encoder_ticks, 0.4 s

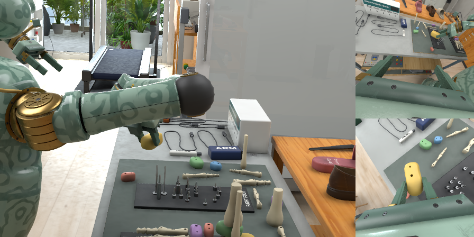R joints 120 47 -110 131 -141 77 55, 497 -142 144, 57 17 -80, 29 -96 0, 38. L joints 51 79 -16 115 -82 80 -46, 462 284 278, 37 -73 -57, -86 -51 9, 110. Torso joints 271. Base. Camera -525 -1144 635, 72 63 -28, 67 -74 6
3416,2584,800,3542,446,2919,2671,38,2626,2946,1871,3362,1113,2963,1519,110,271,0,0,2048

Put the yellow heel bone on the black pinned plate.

3449,2544,785,3582,383,3092,2844,0,2623,2947,1872,3362,1114,2961,1519,110,272,0,0,2048
